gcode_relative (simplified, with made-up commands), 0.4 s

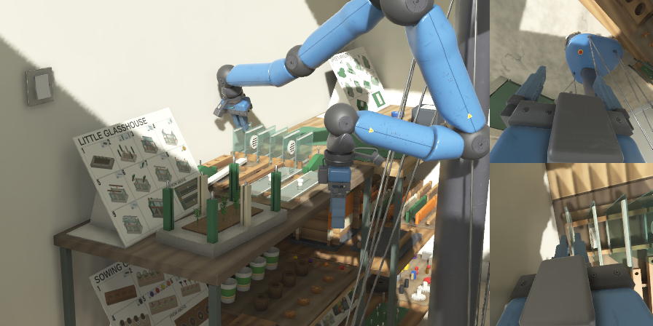R 502 -691 114, -18 -46 -87, -91 42 -4, 14. L 211 251 134, 0 0 -100, 0 -100 0, 94. Base. Camera 302 1917 734, 7 -96 -28, -100 -7 1

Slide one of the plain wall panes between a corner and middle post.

T1 G91 G1 X0.1 Y-0.2 Z3.9 A0.0 B0.0 C0.0 S0.4
